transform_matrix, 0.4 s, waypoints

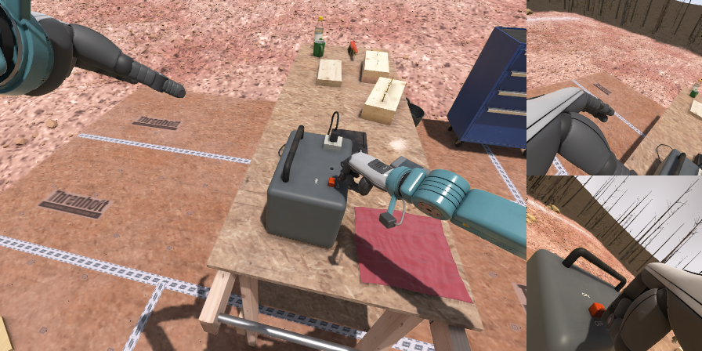R 536 -269 212, 46 21 -86, 79 34 51, 0, tips 21 44 80, 18 48 125, 6 44 74. L 440 83 528, 45 -67 -59, -80 -60 8, 96, tips 15 12 123, 21 -106 124, 4 -106 125. Camera 106 -12 660, 72 -10 -68, -14 -99 0
right matrix: -0.399 0.791 0.463 0.536 0.917 0.342 0.206 -0.269 0.005 0.507 -0.862 0.212; gripper: 0.000; thumb: 0.021 0.044 0.080; index: 0.018 0.048 0.125; middle: 0.006 0.044 0.074
left matrix: 0.409 -0.797 0.445 0.440 -0.435 -0.599 -0.672 0.083 0.802 0.081 -0.591 0.528; gripper: 0.096; thumb: 0.015 0.012 0.123; index: 0.021 -0.106 0.124; middle: 0.004 -0.106 0.125

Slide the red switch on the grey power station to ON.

right matrix: -0.399 0.792 0.463 0.541 0.917 0.342 0.205 -0.260 0.004 0.507 -0.862 0.209
left matrix: 0.409 -0.797 0.445 0.440 -0.435 -0.599 -0.672 0.083 0.802 0.082 -0.591 0.528
